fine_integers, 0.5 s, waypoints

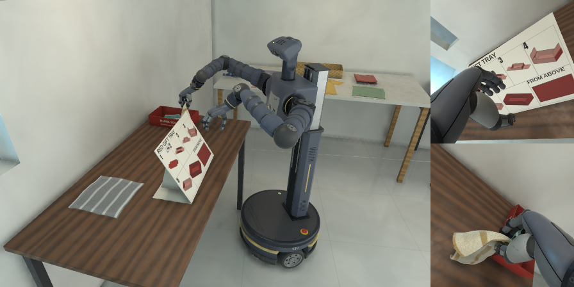R 557 -276 988, -1 0 -100, 87 -49 -1, 6, tips 16 41 123, 21 61 126, 4 61 125, -12 56 122, -27 58 109. L 479 156 1054, 10 -2 -99, -97 23 -10, 52, tips 15 -13 124, 21 -80 125, 4 -80 126, -13 -81 122, -27 -83 110. Base. Camera 753 1405 1703, -19 -85 -50, -97 22 -1
55731,-27624,98781,-27149,-15783,140,555,1615,4057,12320,2099,6125,12552,448,6100,12458,-1229,5573,12192,-2726,5764,10933,47937,15633,105445,-19085,24080,-1248,5190,1504,-1324,12446,2101,-8003,12542,389,-8024,12576,-1293,-8050,12150,-2741,-8279,10956,0,0,0

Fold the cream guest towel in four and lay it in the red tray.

59309,-29647,95333,-26897,-15642,349,0,1570,4755,12074,2046,5521,12364,376,5797,12325,-1231,5567,12194,-2721,5760,10934,47944,15612,105445,-19105,24057,-1247,5214,1517,-1297,12447,2106,-7968,12541,390,-8019,12580,-1290,-8068,12153,-2731,-8277,10957,-2,0,4
